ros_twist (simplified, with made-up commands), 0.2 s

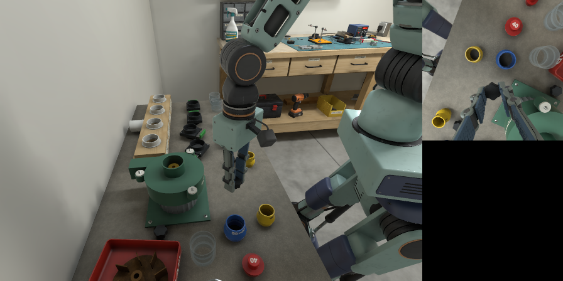R 387 161 120, 0 0 -100, 50 87 0, 28. Base. Camera 356 551 505, 18 -80 -57, -98 -21 -2

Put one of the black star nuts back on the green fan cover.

twist: {linear: {x: 0.017, y: -0.012, z: 0.108}, angular: {x: 0.01, y: 0.00, z: 1.91}}
gripper: {position: 0.000}
cmd_vel: {linear: {x: 0.000, y: 0.000}, angular: {z: 0.00}}
